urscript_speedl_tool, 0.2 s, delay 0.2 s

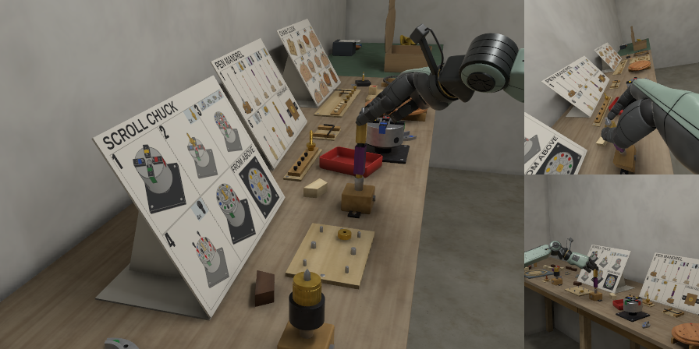R 195 269 944, -75 62 25, 32 0 95, 10, tips 20 34 148, 21 75 151, 8 53 79, -14 50 71. Base. Camera 468, -1 38 92, 100 2 0

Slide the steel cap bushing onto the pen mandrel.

speedl(in_tool([-0.153, -0.019, -0.035, -0.22, 0.09, 0.15]), a=5)
rq_move(213)
set_thumb([0.000, -0.010, 0.000])
set_index([0.001, 0.010, 0.000])
set_middle([0.000, 0.003, 0.008])
set_ring([0.000, -0.004, 0.009])
set_base([0.000, 0.000, 0.00])
